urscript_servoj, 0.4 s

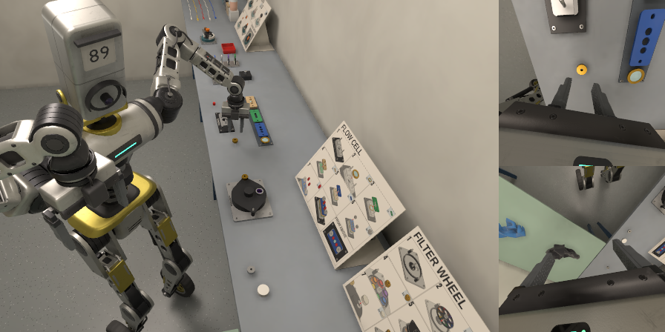R joints 159 46 -120 98 -42 108 -132, 327 -236 1313, 0 0 -100, 0 100 0, 110. L joints 61 135 -99 115 97 -55 -84, 87 558 933, 0 -1 -100, 87 49 0, 38. Torso joints 462. Base. Camera 769 -427 1833, -38 62 -68, 84 55 3
servoj([2.7820, 0.8084, -2.0872, 1.7173, -0.7388, 1.8920, -2.3120]) # right
rq_move(0) # right
servoj([1.0679, 2.3475, -1.7345, 2.0136, 1.6987, -0.9542, -1.4694]) # left
rq_move(166) # left
set_torso([0.462])
set_base([0.000, 0.000, 0.0000])

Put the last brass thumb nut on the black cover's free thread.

servoj([2.7826, 0.8096, -2.0873, 1.7178, -0.7391, 1.8924, -2.3123]) # right
servoj([1.0697, 2.3212, -1.7919, 1.9756, 1.6841, -0.9049, -1.3909]) # left
